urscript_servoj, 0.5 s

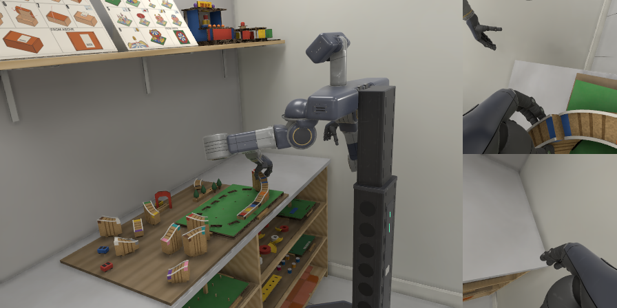R joints 88 29 -27 116 29 -104 -10, 299 -522 172, 0 0 -100, 83 -56 0, 96, tips 15 -12 123, 21 106 124, 4 106 125, -13 107 122, -28 104 102. L joints 36 83 -108 105 89 -30 -54, 425 -16 111, 42 -16 -89, 33 94 -1, 31, tips 15 -23 124, 24 -68 125, 7 -69 126, -10 -42 56, -22 -42 51. Torso joints 637. Base. Camera -551 1346 725, 62 -73 -28, -78 -63 -8
servoj([1.5433, 0.5063, -0.4654, 2.0217, 0.5036, -1.8172, -0.1709]) # right
rq_move(0) # right
set_thumb([0.015, -0.012, 0.123]) # right
set_index([0.021, 0.106, 0.124]) # right
set_middle([0.004, 0.106, 0.125]) # right
set_ring([-0.013, 0.107, 0.122]) # right
set_little([-0.028, 0.104, 0.102]) # right
servoj([0.6286, 1.4550, -1.8860, 1.8260, 1.5518, -0.5242, -0.9379]) # left
rq_move(174) # left
set_thumb([0.015, -0.023, 0.124]) # left
set_index([0.024, -0.068, 0.125]) # left
set_middle([0.007, -0.069, 0.126]) # left
set_ring([-0.010, -0.042, 0.056]) # left
set_little([-0.022, -0.042, 0.051]) # left
set_torso([0.637])
set_base([0.000, 0.000, 0.0000])

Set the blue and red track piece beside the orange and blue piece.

servoj([0.6292, 1.4347, -1.9070, 1.8202, 1.5177, -0.5054, -0.9339]) # left
rq_move(213) # left
set_thumb([0.017, -0.038, 0.120]) # left
set_index([0.023, -0.061, 0.124]) # left
set_middle([0.006, -0.061, 0.123]) # left
set_ring([-0.010, -0.042, 0.057]) # left
set_little([-0.021, -0.041, 0.051]) # left
set_base([0.000, 0.000, -0.0001])
